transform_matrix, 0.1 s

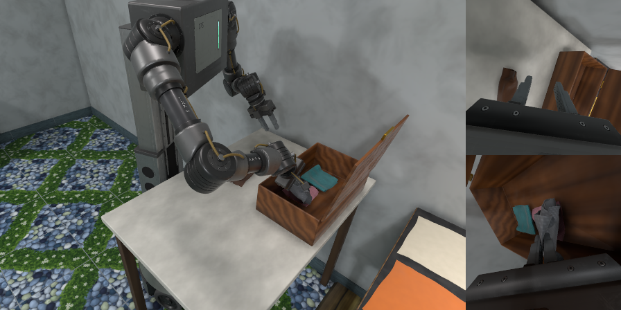R 513 -67 122, 26 59 -76, -31 -70 -65, 5. L 344 188 181, 53 10 -84, 83 -27 49, 45. Base. Camera 563 -957 822, -27 78 -57, 94 35 4
right matrix: 0.917 -0.307 0.256 0.513 -0.400 -0.699 0.593 -0.067 -0.003 -0.646 -0.764 0.122; gripper: 0.005
left matrix: 0.177 0.832 0.526 0.344 0.959 -0.266 0.097 0.188 0.221 0.487 -0.845 0.181; gripper: 0.045
base: 0.000 0.000 0.000

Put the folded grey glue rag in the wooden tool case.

right matrix: 0.917 -0.308 0.255 0.511 -0.399 -0.700 0.592 -0.072 -0.004 -0.645 -0.764 0.119; gripper: 0.001
